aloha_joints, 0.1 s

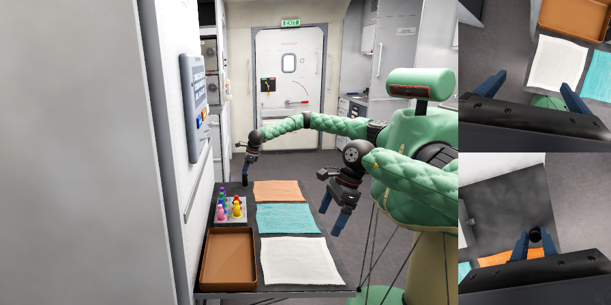R joints 87 66 -89 115 -108 76 -128, 755 -371 89, 34 -1 -94, -1 -100 0, 26. L joints -48 94 66 140 89 -87 54, 525 398 235, 34 0 -94, 0 -100 0, 110. Torso joints 578. Base. Camera 776 1135 694, 4 -95 -31, -100 -2 -5
[-0.845, 1.644, 1.156, 2.446, 1.555, -1.526, 0.946, 1.00, 1.523, 1.157, -1.550, 2.012, -1.878, 1.333, -2.237, 0.23, 0.578, 0.000, 0.000, 0.000]

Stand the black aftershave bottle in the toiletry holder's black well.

[-0.845, 1.645, 1.156, 2.446, 1.555, -1.526, 0.946, 1.00, 1.523, 1.156, -1.550, 2.012, -1.877, 1.333, -2.237, 0.18, 0.578, 0.000, 0.000, 0.000]
